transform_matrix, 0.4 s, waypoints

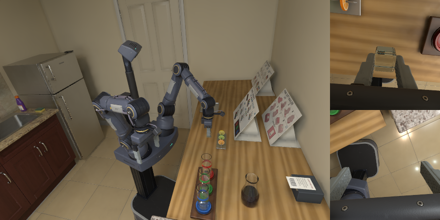R 402 -366 433, 0 0 -100, 0 -100 0, 110. L 439 155 206, 0 0 -100, 36 -93 -1, 31. Base. Camera 908 -803 991, -57 67 -48, 80 59 -13
right matrix: 1.000 0.001 0.004 0.402 0.001 -1.000 0.000 -0.366 0.004 0.000 -1.000 0.433; gripper: 0.110
left matrix: 0.932 0.361 -0.003 0.439 0.361 -0.932 0.005 0.155 -0.001 -0.005 -1.000 0.206; gripper: 0.031
base: 0.000 0.000 0.000

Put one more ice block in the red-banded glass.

left matrix: 0.932 0.361 -0.001 0.491 0.361 -0.932 0.001 0.011 0.000 -0.001 -1.000 0.224; gripper: 0.026
